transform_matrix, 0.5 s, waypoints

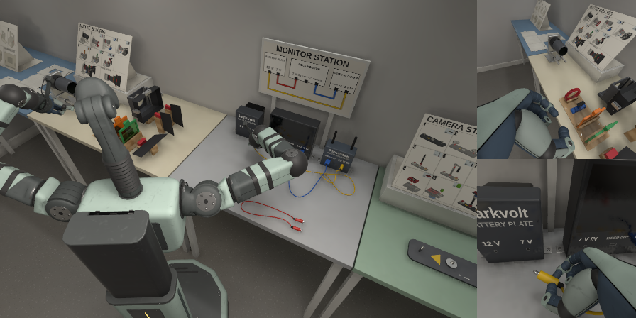R 537 -396 58, 46 47 -75, 48 -85 -23, 2, tips 15 27 90, 15 47 92, 6 38 53, -9 36 47. L 472 332 315, 44 -60 -67, -54 -77 33, 11, tips 15 -23 91, 15 -56 92, 5 -37 62, -8 -33 56. Base. Camera -449 -289 955, 70 -3 -71, -3 -100 1
right matrix: 0.746 0.479 0.463 0.537 0.254 -0.847 0.468 -0.396 0.616 -0.231 -0.753 0.058; gripper: 0.002; thumb: 0.015 0.027 0.090; index: 0.015 0.047 0.092; middle: 0.006 0.038 0.053; ring: -0.009 0.036 0.047
left matrix: 0.715 -0.539 0.445 0.472 -0.212 -0.774 -0.597 0.332 0.666 0.333 -0.668 0.315; gripper: 0.011; thumb: 0.015 -0.023 0.091; index: 0.015 -0.056 0.092; middle: 0.005 -0.037 0.062; ring: -0.008 -0.033 0.056
base: 0.000 0.000 0.000

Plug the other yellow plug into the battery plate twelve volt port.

right matrix: 0.796 -0.015 0.605 0.564 -0.296 -0.881 0.369 -0.339 0.527 -0.473 -0.706 0.064; gripper: 0.000; thumb: 0.016 0.035 0.086; index: 0.017 0.040 0.088
left matrix: 0.716 -0.539 0.444 0.472 -0.212 -0.773 -0.597 0.332 0.665 0.334 -0.668 0.315; middle: 0.005 -0.036 0.062
